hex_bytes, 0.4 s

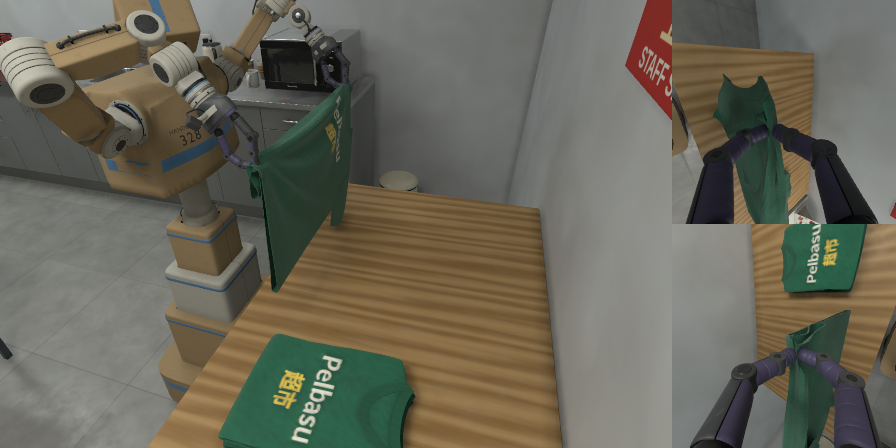R -180 367 792, 60 77 -21, -73 63 26, 1, tips 0 6 143, 0 24 144. L 21 369 1368, 60 78 -21, 73 -63 -26, 1, tips 0 -6 143, 0 -24 145. Base. Camera 845, -2 56 83, 100 4 0

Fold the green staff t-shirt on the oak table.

7FF78F9D783280B7FCFFF80080080080080080080286E9E07C67F27F3FFF800800800800800800800800800
